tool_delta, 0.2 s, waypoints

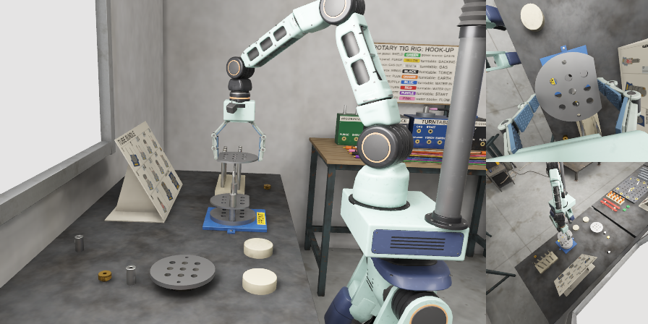R -4 298 1307, 1 100 -1, -100 1 2, 126. Base. Camera 1360, 1 23 97, 100 -4 0

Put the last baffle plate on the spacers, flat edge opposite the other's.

R498500510499499501491 B500500500
